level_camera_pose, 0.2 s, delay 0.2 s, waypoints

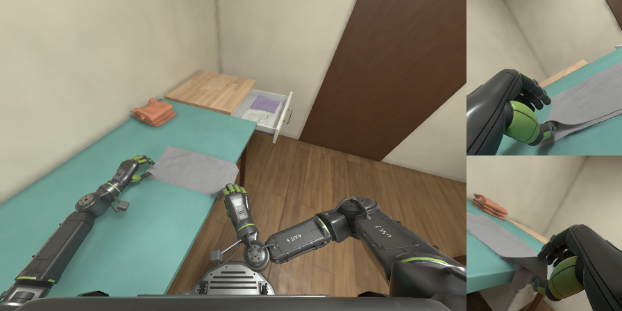R -28 533 274, -32 66 68, -13 -74 66, 27, tips 15 26 124, 21 67 126, 4 68 126, -13 69 122, -28 70 109. L -357 533 409, 33 67 66, -16 73 -66, 26, tips 15 -26 124, 21 -67 126, 4 -67 125, -13 -68 121, -27 -70 109. Base. Head 0 48. Camera 1366, 0 74 67, 100 0 0
R493633319468566568487426566027t500500500i500500500m500500500r500500500l500500500 L411633352533567566484573434026t500500500i500500500m500500500r500500500l500500500 B500500500 E500500

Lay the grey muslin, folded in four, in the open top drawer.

R493633318469566568487426566027t501500500i500501500m500501499 L410633352533567567484573434027l499501500 B500500499
